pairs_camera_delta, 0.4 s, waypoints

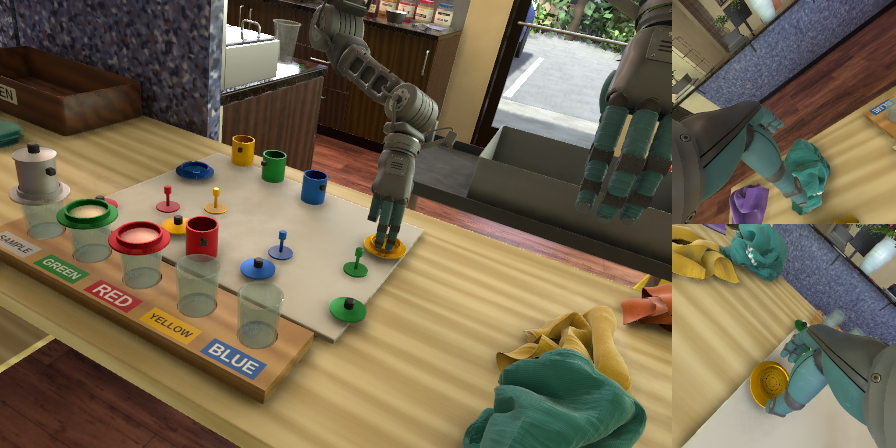R 93 13 870, -16 86 49, -23 45 -86, 71, tips 15 4 124, 24 90 126, 7 90 126, -10 40 66. L 241 -41 452, -15 86 49, 44 -38 81, 96, tips 15 12 123, 21 -106 124, 4 -106 125, -13 -107 122. Camera 471, 15 -86 -49

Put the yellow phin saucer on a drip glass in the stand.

R: position x=+0 y=+8 z=+6 grip=-1 thumb thumb_x=+0 thumb_y=+0 thumb_z=+0 index index_x=+0 index_y=+0 index_z=+0 middle middle_x=+0 middle_y=+1 middle_z=+0 ring ring_x=+0 ring_y=+0 ring_z=+0 | L: position x=+0 y=+0 z=+0
